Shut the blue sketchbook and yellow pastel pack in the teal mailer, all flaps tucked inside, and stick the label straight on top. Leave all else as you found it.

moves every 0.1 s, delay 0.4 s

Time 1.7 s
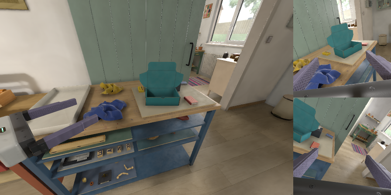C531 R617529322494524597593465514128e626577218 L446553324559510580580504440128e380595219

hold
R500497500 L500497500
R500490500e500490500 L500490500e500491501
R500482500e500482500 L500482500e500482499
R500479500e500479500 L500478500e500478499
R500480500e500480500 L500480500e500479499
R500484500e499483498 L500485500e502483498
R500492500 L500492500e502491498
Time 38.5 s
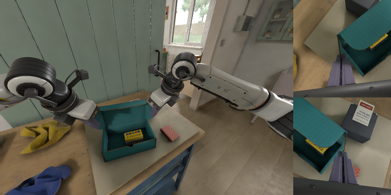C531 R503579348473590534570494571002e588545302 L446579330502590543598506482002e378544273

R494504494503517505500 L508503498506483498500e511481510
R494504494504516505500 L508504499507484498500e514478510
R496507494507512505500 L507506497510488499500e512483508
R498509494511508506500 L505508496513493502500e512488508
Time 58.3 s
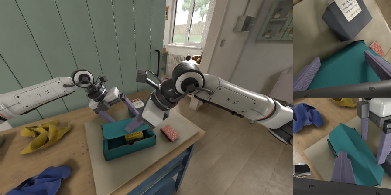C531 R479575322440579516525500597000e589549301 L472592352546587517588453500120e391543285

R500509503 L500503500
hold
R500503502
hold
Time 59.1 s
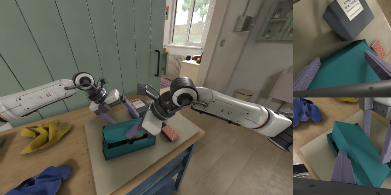C531 R479584323440579515525500597000e590554300 L472594352546587517588453500120e391544285

R501515498 L500506500
R502515498 L500507499
R502512498 L500507499
R501508497 L501507499
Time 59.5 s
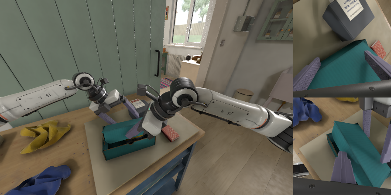C531 R479585322440579515525500597000e590554300 L472594352546587518588453499120e391544285

R501504497 L501507500
R501502497 L501507499
R501501498 L500508499
L500509499
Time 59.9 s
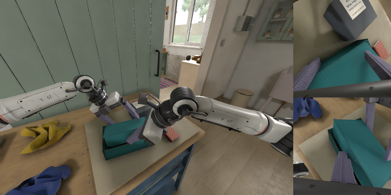C531 R480590321440579515525500597000e591557299 L471596352546587518589453499120e391545285

L500509499
R500500500
hold
hold
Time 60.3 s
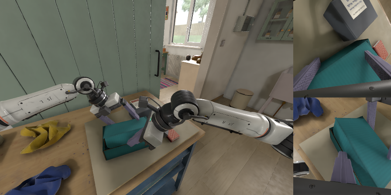C531 R480592320440579516525500597000e592558298 L472597353548586518588452499121e390546284

R501495500500499501500
R502488500501499502500
R503477500501499503500
R504469501501498505500
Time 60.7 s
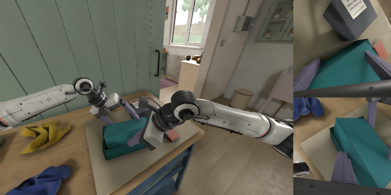C531 R480592319441579516525500597000e592558298 L472598353549586518587451499121e390547284

R507470511501497505500
R509479522501496504500
R508499523500495502500
R507518517500495501500 L500507499
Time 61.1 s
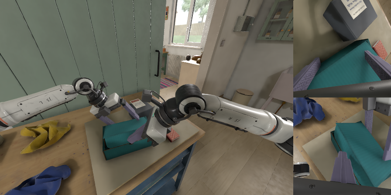C531 R481584319437576516524500597000e594556298 L472598353549585518587451499121e390547284

R505529507500497500500 L499501499
R504532500500498500500e507511493 L498491500
R502528498e506508494 L497473501
R502521498e504508495 L492460501500500501460
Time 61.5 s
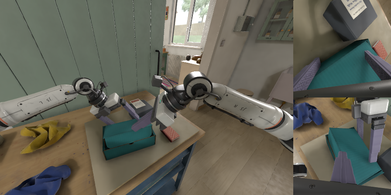C531 R484579327433573512517500598000e596555297 L472598353549585518587451499121e390547284

R501513499500500499500e500506498 L481461497500500501460
L473469493500500500460
R499499499 L476481492
R500493500 L484490495500500500460
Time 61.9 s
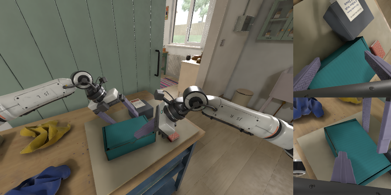C531 R486590327432573510514500599000e599560294 L470590352547587517588453500120e390544285

R502484505500499500500 L493496498500500500460
R505478513 L498499499500500500460
R509481526500498500500 L500500500499500500460
R513486535500497500500 L500501500499500500460
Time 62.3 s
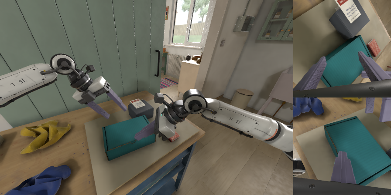C531 R486592327433573509514500599000e599561293 L461579350546587518588453500081e386539280

R514490534 L500501500500500500476
R511491529500498500500
R508494521
R505496513 L500500501
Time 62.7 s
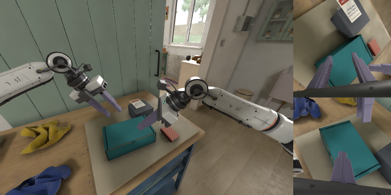C531 R489584335432573508512500599000e598558295 L459578349547587517588453500042e385538279

R503498506501500500500
hold
hold
B500500499
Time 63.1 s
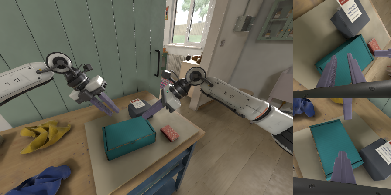C531 R494580346432573505509501600000e594556297 L459578349547587517588453500028e385538279

B499500490
R500500500 B498500473
R501500500 L502500500 B497500456
R502500500 B497500444
B497500439
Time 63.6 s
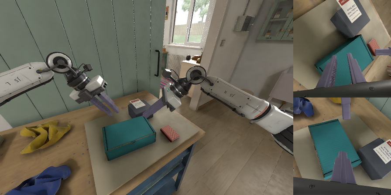C531 R494580347432573506508500600000e594555297 L459578349547587517588453500028e385538279

L500500500 B496500441
B497500450
B498500464
B499500482
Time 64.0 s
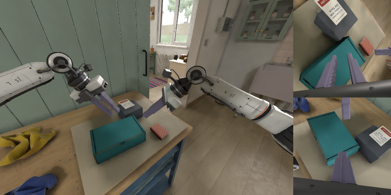C531 R494580347432573506509500600000e594555297 L460578349547587517588453500028e385538280

R498500500 L498500500
L498500499
hold
hold
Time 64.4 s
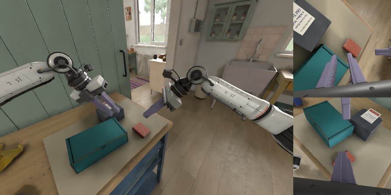C531 R494580347432573506509500600000e594555297 L460578349546587517588453500028e385538280

L496501502501499498500
L491502505501498496500
L484503509502497493500
L477504513504496490500
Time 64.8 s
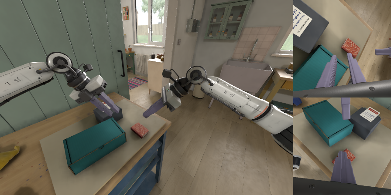C531 R494580347432573506509500600000e594555297 L459578349547587517588453500028e385538279

L471505516505495487500
L468506517505494485500
L467506518505493485500
L466505519505493485500
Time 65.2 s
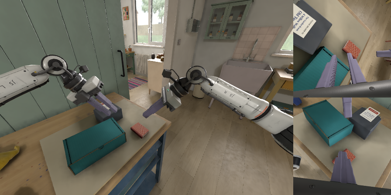C531 R494580347432573506509500600000e594555297 L455579351551584520585448501028e381541277

L466505519506494485500
L466505519506494485500
L466505519505493485500
L467506519505493486500
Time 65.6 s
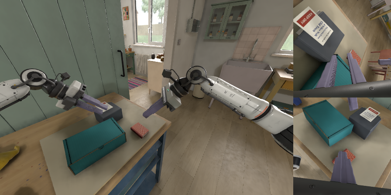C531 R494580347432573506509500600000e594555297 L442581359565569531572431504028e374549268

L471508521506493486500
L475509522506493486500
L481510521505494487500
L486510518504495488500
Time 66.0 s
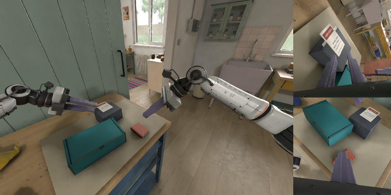C531 R494580347432573506509500600000e594555297 L427583367575550543554416504028e372556263

L492508513503496492500
L496505508502497495500
L498501504
hold
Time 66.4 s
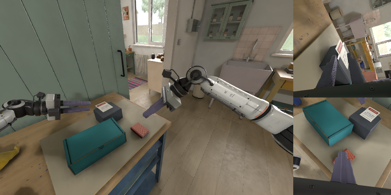C531 R494580347432573506509500600000e594555297 L415587376579529554534406500028e377564266

hold
hold
L503501502
L506501504
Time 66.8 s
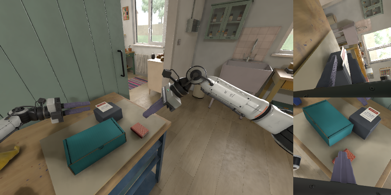C531 R494580347432573506509500600000e594555297 L412590380579520558526403498028e380568269

L510502507
L513503510
L515503511
L515502511
L511499508
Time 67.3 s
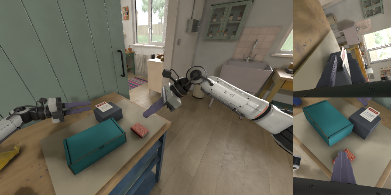C531 R494580347432573506509500600000e594555297 L414590381579520558526403498028e381568270

L506497504
L503496501
hold
L500499500
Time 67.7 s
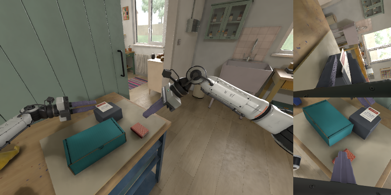C531 R494580347432573506509500600000e594555297 L420591385579520558526403498028e385569274

hold
L500499500500500500472
hold
hold
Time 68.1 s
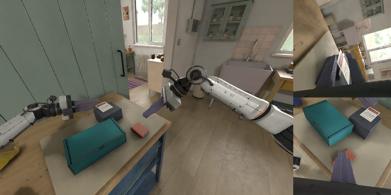C531 R494580347432573506509500600000e594555298 L422590386579520558526403499028e385568274

hold
hold
hold
hold
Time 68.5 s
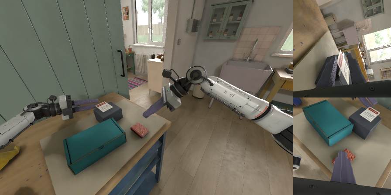C531 R494580347432573506509500600000e594555297 L422589386579520558526403499028e385568274

hold
L501497500501500500500
L502492499502500501500
L503484497504501502500
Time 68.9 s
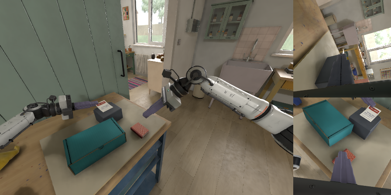C531 R494580347432573506509500600000e594555298 L422589386579520558526403498000e385568274

L505477496506501503500
L506472495507501503500
L507472494506501503500
L506477494505500502500
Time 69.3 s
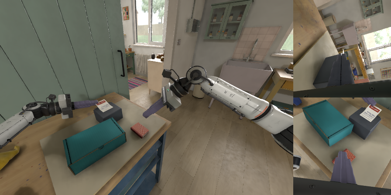C531 R494580347432573506509500600000e594555297 L422587386579520558527404496000e384568273

L504485496503500501500
L501493498
hold
hold
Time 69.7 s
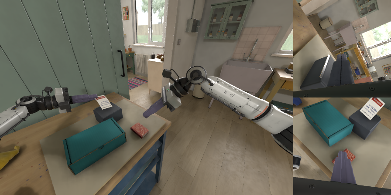C531 R494580347432573506509500600000e594555297 L425575384579518559531406487000e380565270

hold
hold
B498500504
B493500514
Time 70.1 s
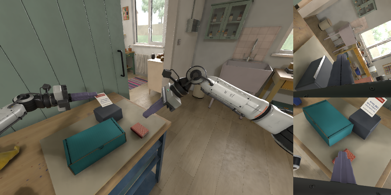C531 R494580347432573506509500600000e594555297 L426572383578518560532406485000e378564268

B486500528
R498499499 B478499542
L498499498 B472499554
B468498563
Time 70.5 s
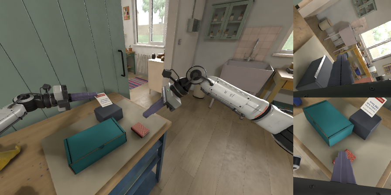C531 R494580347432573506509500600000e594555297 L426572383579518559532406485000e378564269

L499500499 B465498569
R500500500 B464498571
B465498570
R500500500 L500500500 B467497565
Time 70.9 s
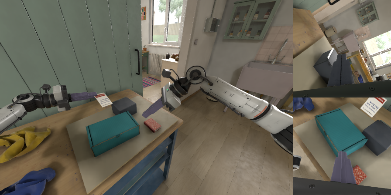C531 R493580347432573506508500600000e596555297 L425572383578517559532406485000e379564273

B471498558
B476499548
L501500501 B482499535
B490499521
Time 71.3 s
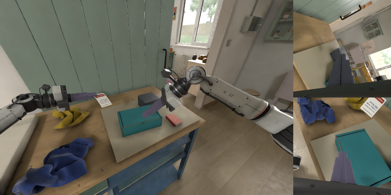C531 R493580347432573506509500600000e596555297 L425572383578517560532406485000e379564273

R502500501 L503500502
R502501501
hold
hold
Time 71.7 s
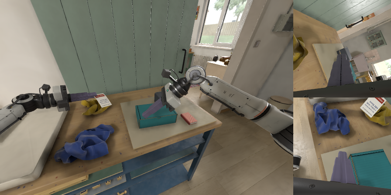C531 R493580347432573506509500600000e595555298 L425572383578517560532406485000e378565269

hold
hold
R503500503 L505498503501499500500
R506501506 L513495507502498499500
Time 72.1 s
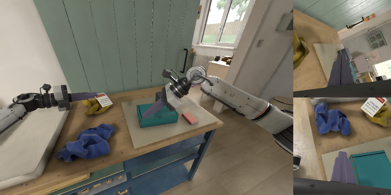C531 R494580347432573506509500600000e594555297 L426572383579517559532406485000e378564268

R512501512500501500500 L525492514504497498500
R518502517500502500500 L534488520507496498500
R521503521500503500500 L542488522508494497500
R522503523 L546489521508493497500
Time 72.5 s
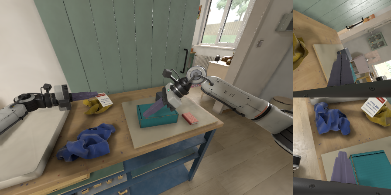C531 R495580348432573506509500600000e594555298 L427572384578517561532406485000e378565268

R523503523500502500500 L548490519507492497500
R523503523500503500500 L549490517506491496500
R524503523 L550490514505490496500
R523502523500502500500 L549491511504489497500
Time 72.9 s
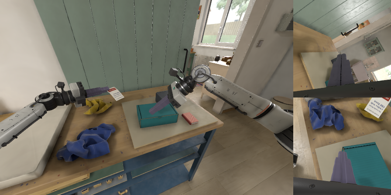C531 R502581356432573508512500599000e595555297 L443567393574508567530407478000e383568272

R522503522500503499500 L548493506503488497500
R521503522 L546497502501487496500e513465522
R522503522501502500500 L544503497499485497500e520465523
R523502523501503500500 L543509492497483499500e529473523
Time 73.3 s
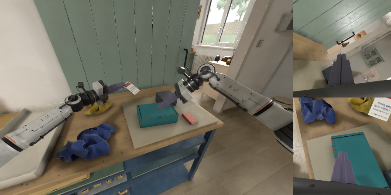C531 R513582366432573510514500599000e595555297 L465563400564498577529408474000e391571278

R522502522500503500500 L539511484496482501500e535483521
R519502520500502500500 L534511478495482502500e538491518
R514502515 L527513472494482503500e538499514
R509502509500501499500 L521517466494482504500e539504511
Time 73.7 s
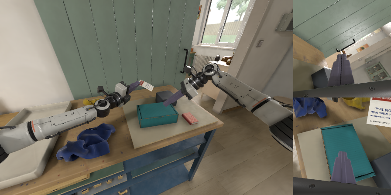C531 R522583376433573512518500598000e593553299 L486562400547495588529407479000e398559288

R505500505 L514521464494483504500e535509507
L509523465495485504500e533512504
L504519473497489503500
L502513483498493502500
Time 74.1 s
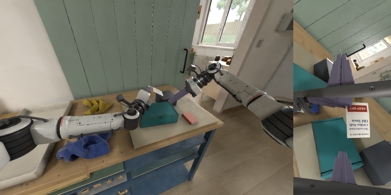C531 R530584383433573513520501598000e587550301 L501568389522503597536407495000e414555296

L500507493
hold
hold
hold
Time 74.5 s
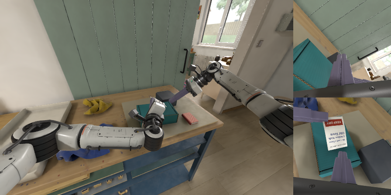C531 R531584384433573514520500598000e586549302 L505577375503510599541409508000e428559298

hold
hold
R498501499 L499501500
R494501499 L499503499
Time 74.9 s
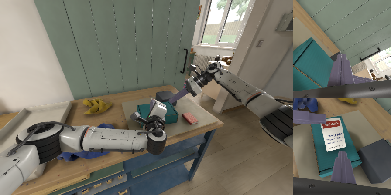C531 R531584384433573514521500598000e587549302 L505578374501511599541409509000e430560298

R489502498 L499507498
R485503496500501500500 L498510498
R484504496 L497510499
R485504497 L497510499
R486506497 L497511499
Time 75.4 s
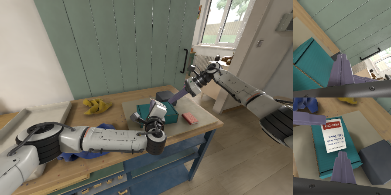C531 R529585384433573514521500598000e587550302 L504579374502511599541409509000e429560298

R488508497 L496511499
R490509497 L496510500
R493510498 L497508500
R496510499 L498506499
